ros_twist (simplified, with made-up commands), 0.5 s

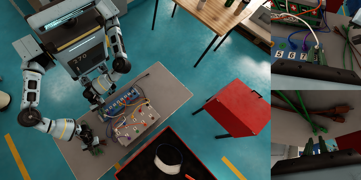R 579 -349 40, 59 -23 -77, 35 94 -1, 20. L 399 -145 66, 72 -5 -70, -8 -100 -1, 11. Base. Camera 734 -132 1149, -29 26 -92, 63 77 2

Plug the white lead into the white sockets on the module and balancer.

right_twist: {linear: {x: 0.002, y: 0.000, z: -0.045}, angular: {x: 0.02, y: 0.06, z: -0.03}}
right_gripper: {position: 0.000}
left_twist: {linear: {x: 0.000, y: 0.000, z: 0.000}, angular: {x: 0.00, y: 0.01, z: 0.00}}
left_gripper: {position: 0.021}
cmd_vel: {linear: {x: 0.000, y: 0.000}, angular: {z: 0.000}}
